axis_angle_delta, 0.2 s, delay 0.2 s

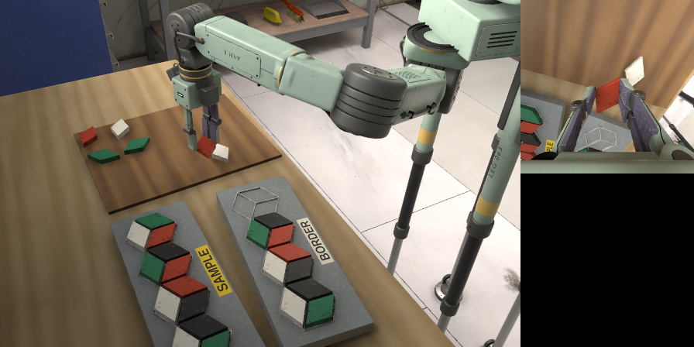R 707 -52 95, 0 0 -100, -85 -53 0, 37. Camera 785 835 712, -17 -76 -63, -97 23 0

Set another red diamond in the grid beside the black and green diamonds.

position: -3.5 5.9 0.7; rotation: -0.01 0.01 -1.00 17.5; gripper: 0.0
